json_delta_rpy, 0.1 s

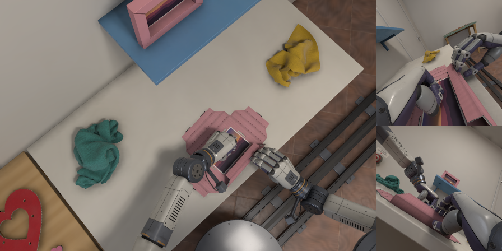R 341 -279 818, 87 15 -46, 46 9 89, 19, tips 15 30 124, 21 65 125, 5 62 125, -13 65 121, -28 66 109. L 422 -257 793, -20 -37 -91, -17 93 -34, 0, tips 21 -44 80, 18 -45 123, 6 -44 74, -10 -40 66, -23 -39 60. Base. Camera 390 -26 1816, 18 -16 -97, -67 -75 0

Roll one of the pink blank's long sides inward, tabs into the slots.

{"right": {"position": {"x": 0.0, "y": -0.5, "z": 0.7}, "rotation": {"roll": -0.1, "pitch": 0.5, "yaw": 0.4}, "grip": 0.22, "index": {"index_x": -0.3, "index_y": -1.7, "index_z": 0.0}, "middle": {"middle_x": 0.0, "middle_y": 1.1, "middle_z": 0.9}}}
